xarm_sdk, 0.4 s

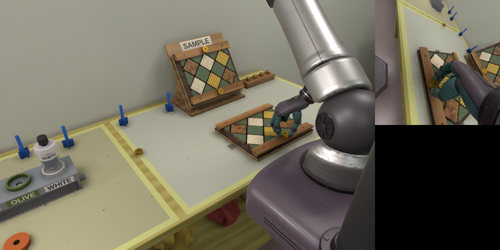R 370 -248 52, 0 0 -100, 64 77 0, 21, tips 15 26 125, 24 63 126, 7 61 126, -10 40 65, -21 39 59. Base. Camera -134 464 610, 72 -45 -53, -55 -83 -4
arm.set_servo_cartesian([370.0, -248.1, 52.1, 179.9, 0.1, 139.9])
arm.set_gripper_position(187)
arm.move_thumb(15.1, 25.7, 124.6)
arm.move_index(24.0, 62.8, 125.7)
arm.move_middle(6.6, 60.9, 125.7)
arm.move_ring(-9.6, 40.5, 65.4)
arm.move_little(-21.5, 39.2, 59.3)
base.move(0.0, 0.0, 0.0)

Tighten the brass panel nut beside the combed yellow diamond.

arm.set_servo_cartesian([369.9, -248.1, 52.3, 179.9, 0.0, 115.2])
arm.set_gripper_position(40)
arm.move_thumb(17.2, 39.1, 121.0)
arm.move_index(22.2, 54.9, 123.6)
arm.move_middle(5.6, 53.0, 122.7)
arm.move_ring(-9.6, 40.4, 60.3)
arm.move_little(-20.4, 39.7, 55.5)
base.move(-0.2, -0.1, 0.0)
